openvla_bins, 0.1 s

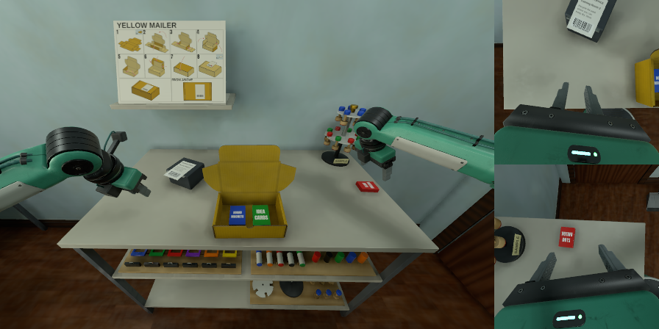R 462 16 598, 49 65 59, 22 56 -80, 86. L -319 79 489, 1 49 87, 98 17 -11, 32. Base. Head 0 35. Camera 1298, 0 -82 -58

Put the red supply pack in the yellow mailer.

144 127 137 127 139 135 198 128 128 128 128 128 128 74 128 128 128 128 128
